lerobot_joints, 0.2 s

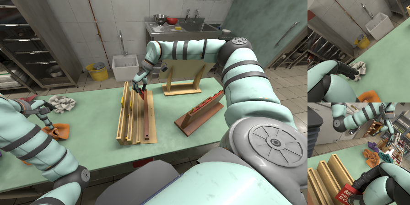R joints 89 68 -86 92 -64 73 103, 469 -180 231, -18 1 -98, 4 100 1, 3, tips 13 31 104, 20 46 106, 6 47 105. L joints 43 -10 15 122 55 -159 59, 484 199 238, 0 0 -100, -100 0 0, 81, tips 13 10 103, 18 -89 104, 3 -90 105. Torso joints 281. Base. Head -29 46. Camera 108 -41 605, 55 -33 -77, -48 -88 4
{"right_j1.pos": 88.7, "right_j2.pos": 67.8, "right_j3.pos": -85.8, "right_j4.pos": 91.5, "right_j5.pos": -63.8, "right_j6.pos": 73.4, "right_j7.pos": 102.7, "right_grip.pos": 4, "right_thumb_x.pos": 12.5, "right_thumb_y.pos": 30.8, "right_thumb_z.pos": 104.5, "right_index_x.pos": 20.3, "right_index_y.pos": 45.7, "right_index_z.pos": 105.8, "right_middle_x.pos": 5.7, "right_middle_y.pos": 47.4, "right_middle_z.pos": 105.2, "left_j1.pos": 42.7, "left_j2.pos": -9.5, "left_j3.pos": 15.0, "left_j4.pos": 121.9, "left_j5.pos": 54.9, "left_j6.pos": -159.3, "left_j7.pos": 59.0, "left_grip.pos": 100, "left_thumb_x.pos": 12.7, "left_thumb_y.pos": 10.3, "left_thumb_z.pos": 103.3, "left_index_x.pos": 17.8, "left_index_y.pos": -89.1, "left_index_z.pos": 104.3, "left_middle_x.pos": 3.4, "left_middle_y.pos": -89.5, "left_middle_z.pos": 105.2, "t1.pos": 281.3, "forward.pos": 0.0, "left.pos": 0.0, "turn_left.pos": 0.0, "pan.pos": -28.6, "tilt.pos": 45.8}

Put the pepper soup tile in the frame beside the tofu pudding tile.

{"right_j1.pos": 88.0, "right_j2.pos": 74.4, "right_j3.pos": -86.8, "right_j4.pos": 94.3, "right_j5.pos": -65.3, "right_j6.pos": 86.3, "right_j7.pos": 84.1, "right_grip.pos": 0, "right_thumb_x.pos": 15.0, "right_thumb_y.pos": 43.7, "right_thumb_z.pos": 99.7, "right_index_x.pos": 18.2, "right_index_y.pos": 37.4, "right_index_z.pos": 102.5, "right_middle_x.pos": 5.2, "right_middle_y.pos": 42.4, "right_middle_z.pos": 102.8, "left_j1.pos": 42.6, "left_j2.pos": -9.5, "left_j3.pos": 15.0, "left_j4.pos": 121.9, "left_j5.pos": 54.9, "left_j6.pos": -159.3, "left_j7.pos": 59.0, "left_grip.pos": 100, "left_thumb_x.pos": 12.7, "left_thumb_y.pos": 10.3, "left_thumb_z.pos": 103.3, "left_index_x.pos": 17.8, "left_index_y.pos": -89.0, "left_index_z.pos": 104.3, "left_middle_x.pos": 3.4, "left_middle_y.pos": -89.5, "left_middle_z.pos": 105.2, "t1.pos": 281.3, "forward.pos": 0.2, "left.pos": 0.2, "turn_left.pos": 0.0, "pan.pos": -28.6, "tilt.pos": 45.8}
